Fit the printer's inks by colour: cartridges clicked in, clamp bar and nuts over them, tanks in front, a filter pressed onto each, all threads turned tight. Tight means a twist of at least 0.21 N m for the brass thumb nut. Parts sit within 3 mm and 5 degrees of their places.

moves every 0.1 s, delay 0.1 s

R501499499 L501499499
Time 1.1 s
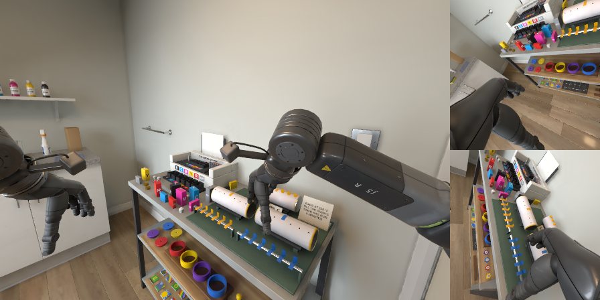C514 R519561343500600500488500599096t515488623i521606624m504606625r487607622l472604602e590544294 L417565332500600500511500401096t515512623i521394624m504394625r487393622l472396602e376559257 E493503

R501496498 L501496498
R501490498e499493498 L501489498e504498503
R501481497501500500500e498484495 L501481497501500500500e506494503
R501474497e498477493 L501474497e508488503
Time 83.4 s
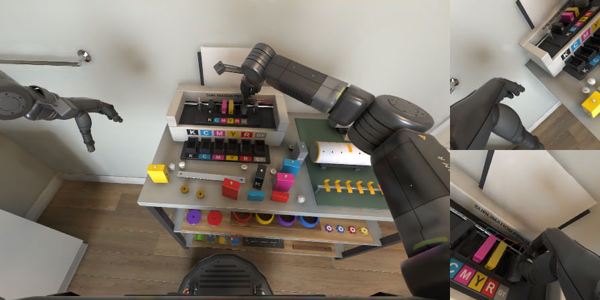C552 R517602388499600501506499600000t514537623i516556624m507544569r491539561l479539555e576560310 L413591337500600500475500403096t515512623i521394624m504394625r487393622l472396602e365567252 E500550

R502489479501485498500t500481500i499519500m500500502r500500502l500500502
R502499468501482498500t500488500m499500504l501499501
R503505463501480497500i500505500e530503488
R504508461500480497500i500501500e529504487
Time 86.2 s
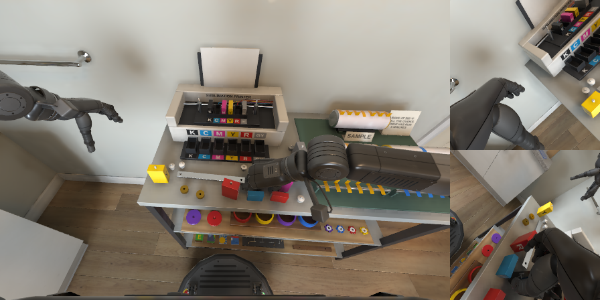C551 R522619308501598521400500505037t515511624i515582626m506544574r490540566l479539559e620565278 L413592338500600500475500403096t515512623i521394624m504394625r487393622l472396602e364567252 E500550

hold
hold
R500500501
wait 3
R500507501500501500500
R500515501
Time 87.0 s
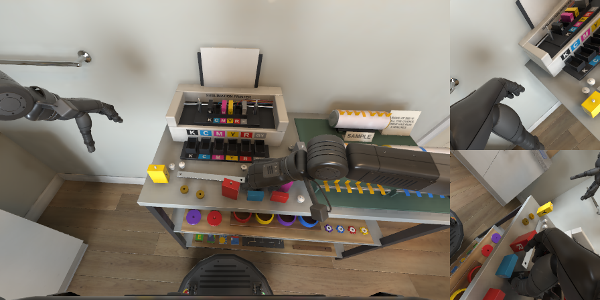C551 R522619308502598521400500506037t515511624i515582626m506544574r490540566l479539559e620565278 L413592338500600500475500403096t515512623i521394624m504394625r487393622l472396602e364567252 E500550

R500521501
R501522501
R501519500e499506500
R501515499
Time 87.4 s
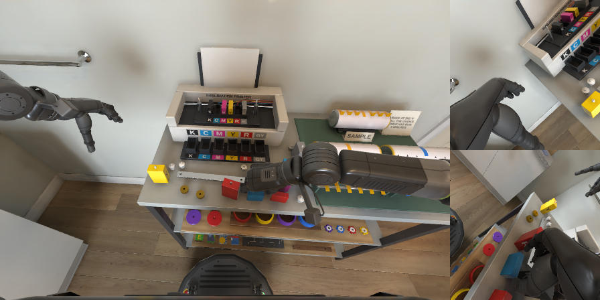C551 R522627309502598521400501506037t515511624i515582626m506544574r490540566l479539559e619569278 L413592338500600500475500403096t515512623i521394624m504394625r487393622l472396602e364567252 E500550

hold
R501503500
hold
hold
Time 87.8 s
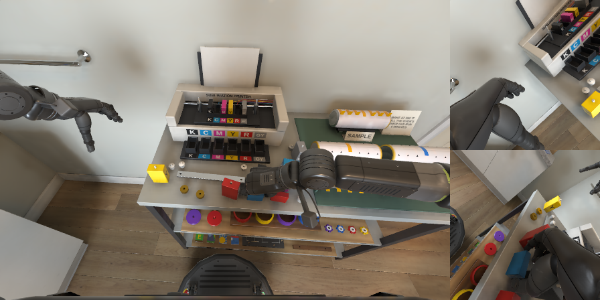C552 R522630308502598521400500506037t515511624i515582626m506544574r490540566l479539559e619570278 L413591338500600500475500403096t515512623i521394624m504394625r487393622l472396602e364566252 E500550

hold
Rt500505500i500495500
hold
Ri500495500
Rt500504500i500495500
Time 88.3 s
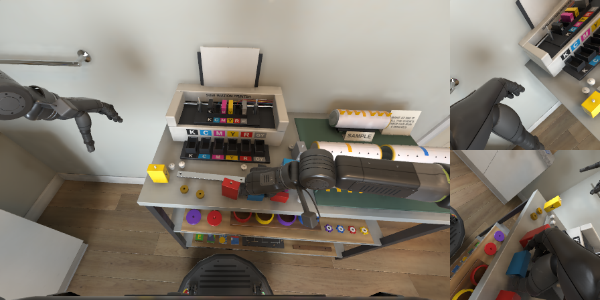C552 R522630308502598521400500506031t515515624i515578626m506544574r490540566l479539559e619570278 L413591338500600500475500403096t515512623i521394624m504394625r487393622l472396602e364566252 E500550

Rt500502500
Rt501509499i501490498m500500498r500501498l500500498
Rt502516498i502484497m500500497r500500497
Rt502518497i502483497m500500497l501500497
R500493500500501500500t502519497i502483497m500500497r500500497
R500483500500502500500t501519497m500500497r500500497l501501497
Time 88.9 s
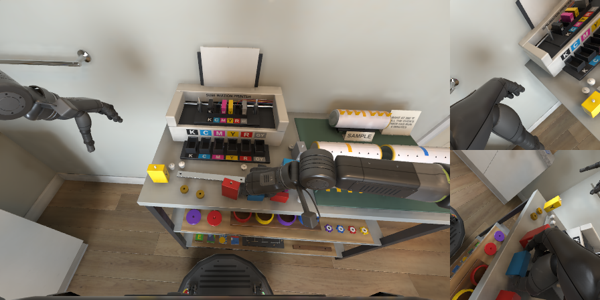C552 R522630308502598521400500506029t515516624i515576625m506544571r490540564l479539557e619570278 L413591338500600500475500403096t515512623i521394624m504394625r487393622l472396602e364566252 E500550

R500469500500506501500t501518497m500500497
R500457501500512501500m500500497r500500497l500500498
R498454506500518500500m500500497l500500498
R494458515500520500500m500500497r499500497l500500498
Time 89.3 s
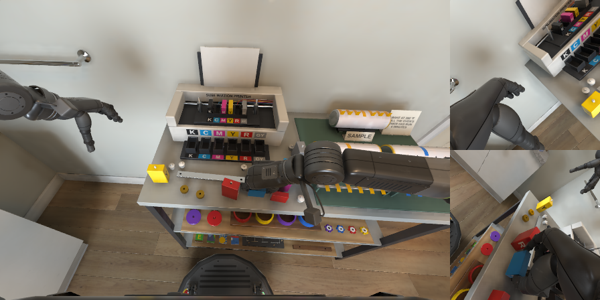C552 R522620309503598520401500514029t515516624i516576625m506544568r491540561l479540554e620566278 L413591338500600500475500403096t515512623i521394624m504394625r487393622l472396602e364566252 E500550

R489467528500520500500
R485476539500520500500m500500497r500501498l500501498e475492531
R482483547500520500500
R481485550500521500500
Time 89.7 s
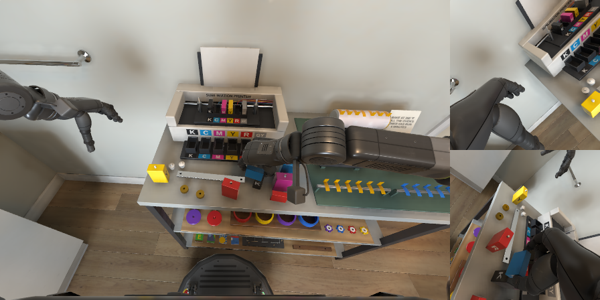C551 R518607318508598519408500540029t515516624i516576625m506544565r490540558l479540552e614563286 L413591338500600501475500403096t515512623i521394624m504394625r487393622l472396602e364566253 E500550

R480485550500521500500m500501499r499501499l500501499
R481485549501520500500
R481485550501520500500 L501499499
R482486549501520500500r500502499e461491524
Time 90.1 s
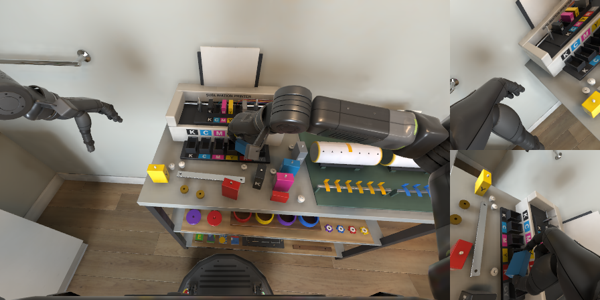C552 R511601337513598515423500564029t515516624i516576625m506544563r490541557l478541551e600561299 L413591338500600500475500403096t515512623i521394624m504394625r487393622l472396602e364566252 E500550

R482486548501520500500e460489522
R483487547501520500500e458489520
R483487547501520500500e456490518
R483486546501520500500e453489516
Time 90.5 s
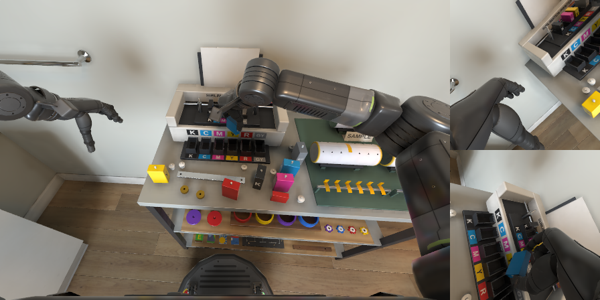C552 R504596356517598511443500582029t515516624i516576625m506545563r490543556l478542551e585557307 L413592338500600500475500403096t515512623i521394624m504394625r487393622l472396602e364567252 E500550

R483486546501520500500e452488513
R483486546501520500500
R484488545501520500500
R485491543501520500500
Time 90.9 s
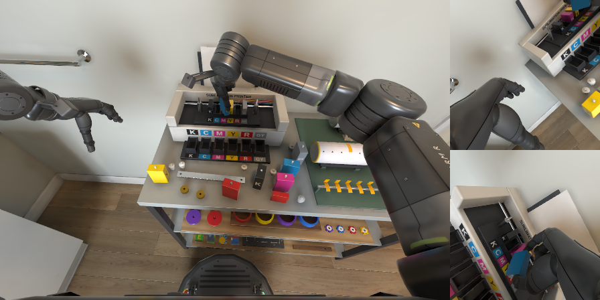C552 R497591375519598506468501595029t515516624i516576625m506545563r490543556l478542551e566553313 L413591337500600500475500403096t515512623i521394624m504394625r487393622l472396602e365566252 E500550

R488502535501520500500e444492499
R492517522501519500500e454495497
R498526511501517500500e468503496
R501527504501513500500e480509496
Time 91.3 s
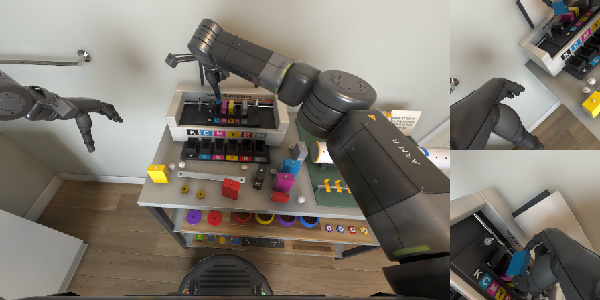C552 R491592388520598500494501600029t515516624i516576625m506545563r490543556l478542551e545550313 L413592337500600500475500403096t515512623i521394624m504394625r487393622l472396602e365566252 E500550

R502519501501508500500
R501510499
hold
hold
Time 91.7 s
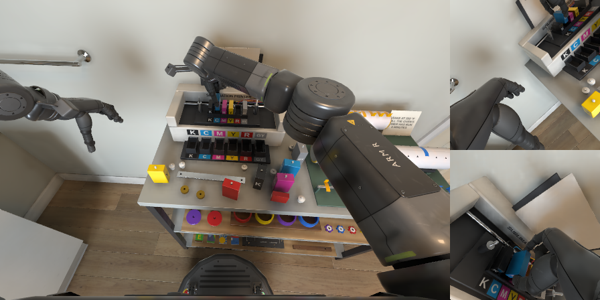C552 R491600390520598498507500600029t515516624i516576625m506545563r490543556l478542551e540552312 L413592337500600500475500403096t515512623i521394624m504394625r487393622l472396602e365567252 E500550

hold
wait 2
R502498498
hold
hold
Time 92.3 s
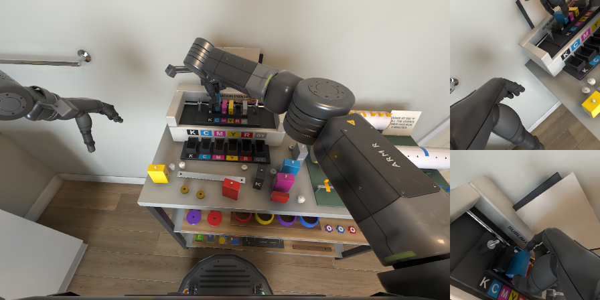C552 R491600389520598499507500600029t515516624i516576625m506545563r490543556l478542551e540553312 L413592337500600500475500403096t515512623i521394624m504394625r487393622l472396602e365567252 E500550

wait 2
R501500499
R500503499499501501500t502518497
R500505498
R500505498
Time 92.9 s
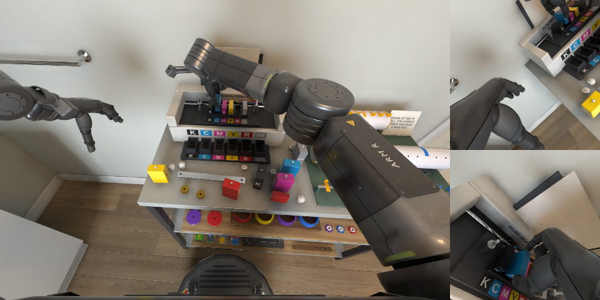C552 R491601389520598498508501600029t515516624i516576625m506545563r490543556l478542551e540553312 L413592337500600500475500403096t515512623i521394624m504394625r487393622l472396602e365567252 E500550

R501504498
R502504499
R501505499
R501505499
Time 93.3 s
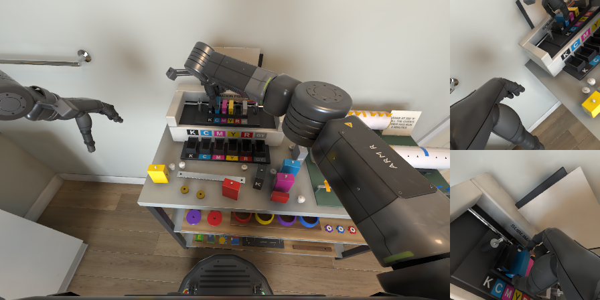C552 R491603389520598497508501600029t515516624i516576625m506545563r490543556l478542551e540554312 L413592337500600500475500403096t515512623i521394624m504394625r487393622l472396602e365567252 E500550

R501505499
R501506499
R501508499
R501509499
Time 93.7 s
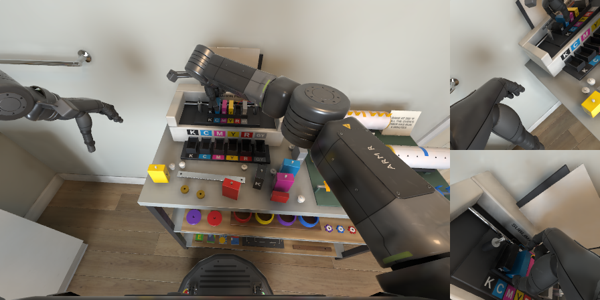C551 R491605390520598498508501600029t515516624i515576625m506545563r490543556l478542551e539555313 L413592338500600500475500403096t515512623i521394624m504394625r487393622l472396602e365567253 E500550

hold
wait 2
R501503499t502509499i501491499
R501502499t500499500i500499500
R501500499i500501500
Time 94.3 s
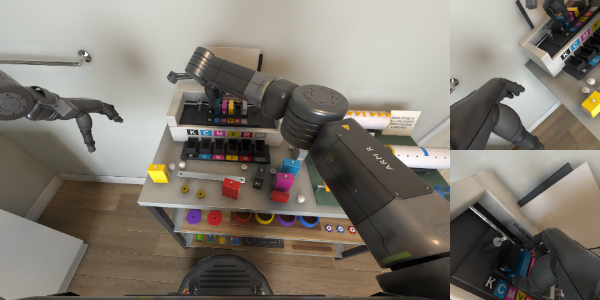C551 R491606390520598498508500600030t515516624i515576625m506545563r490543556l478542551e539556313 L413592338500600500475500403096t515512623i521394624m504394625r487393622l472396602e365567253 E500550

R502498499499500501500t500499500i500502500
R502493498500499504500t500499500i500502500
R502487498501499507500t500498500i500503500
R503481498502500510500t500496500i500503500
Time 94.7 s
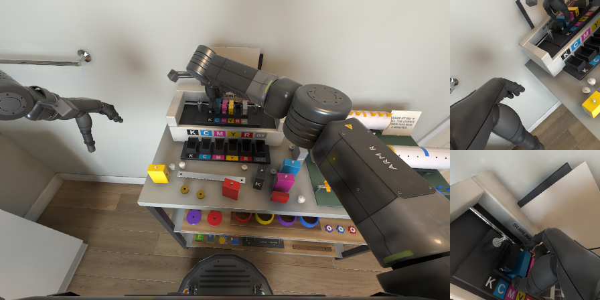C552 R491605389517599498507501600033t514514624i515578625m506545563r490543556l478542551e541555312 L413592337500600500475500403096t515512623i521394624m504394625r487393622l472396602e365567252 E500550

R503479498501500512500t500497500i500503500m500500502r500499501l500499501
R504480498501500511500t500499500m500499506r500499502
R503485499501500508500r500498506l500499504
R501491499501500505500m500500506r500499504l500499504
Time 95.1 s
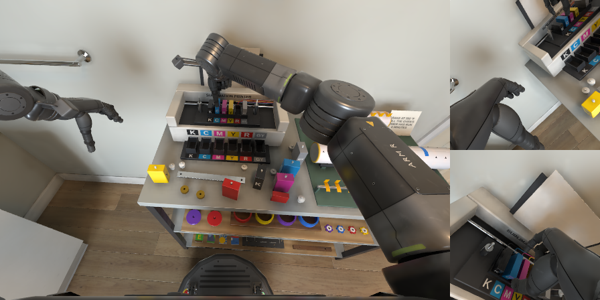C552 R491598389503600499507500600037t514511624i515581625m506544566r490542557l478541552e549554313 L413592337500600500475500403096t515512623i521394624m504394625r487393622l472396602e365567252 E500550

Rt501500500m500500506r500497505l501499506
Rm500500505r500498504
Rl501499504
Rm500500502r500500502l500500502
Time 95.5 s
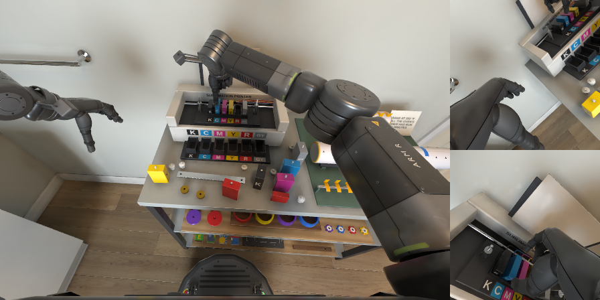C552 R491596389500600500507500600037t515511624i515582625m506544573r490539564l479539558e551554314 L413592337500600500475500403096t515512623i521394624m504394625r487393622l472396602e365566252 E500550

hold
Rt500503500i500497500r500501502l500500501
R502500499t500508500i500492500
R501501499500499499500t500512500i500488500r500501501
R501502499t500511500i500488500
Rt500510500i500488500
